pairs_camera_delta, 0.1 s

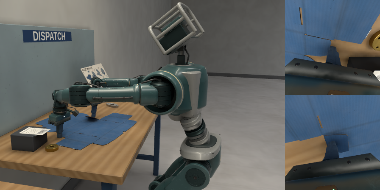R -303 126 1564, -12 97 20, -39 14 -91, 0. L -422 206 1291, -9 96 25, -39 19 -90, 0. Base. Camera 515, 2 -97 -23

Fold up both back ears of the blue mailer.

R: position x=-3 y=+16 z=-1 rotation rx=+0.3 ry=+0.0 rz=+0.0 | L: position x=+1 y=+1 z=+5 rotation rx=+0.4 ry=+0.1 rz=-0.1 | base forward=+0 left=+0 turn_left=+0.0
